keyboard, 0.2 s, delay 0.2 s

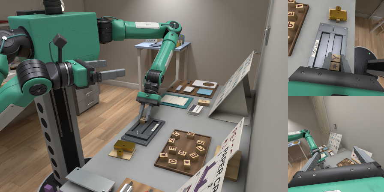R -103 186 626, 83 7 56, 56 0 -83, 110. L -18 523 908, -29 77 -56, -89 0 46, 27. Base. Camera 562, -1 41 91, 100 3 0

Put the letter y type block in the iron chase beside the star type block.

L> x27
